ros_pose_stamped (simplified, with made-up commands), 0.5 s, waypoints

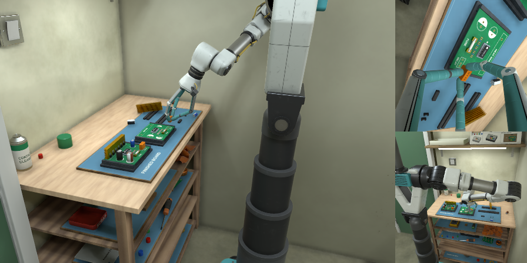R 420 -290 71, 43 4 -90, 90 -4 43, 11, tips 0 -1 197, 16 7 199, -16 7 199. Base. Camera 17 828 567, 23 -88 -42, -96 -27 3
pose: {position: {x: 0.4205, y: -0.2903, z: 0.0708}, orientation: {x: 0.700, y: 0.679, z: 0.172, w: 0.137}}
gripper: {position: 0.0112}
thumb: {thumb_x: 0.0000, thumb_y: -0.0010, thumb_z: 0.1970}
index: {index_x: 0.0161, index_y: 0.0071, index_z: 0.1986}
middle: {middle_x: -0.0159, middle_y: 0.0069, middle_z: 0.1987}
base: {forward: 0.0000, left: 0.0000, turn_left: 0.000}

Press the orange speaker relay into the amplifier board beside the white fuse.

pose: {position: {x: 0.4247, y: -0.2842, z: 0.0578}, orientation: {x: 0.674, y: 0.689, z: 0.190, w: 0.190}}
gripper: {position: 0.0208}
thumb: {thumb_x: 0.0000, thumb_y: 0.0119, thumb_z: 0.1919}
index: {index_x: -0.0189, index_y: -0.0049, index_z: 0.1836}
middle: {middle_x: 0.0192, middle_y: -0.0039, middle_z: 0.1827}
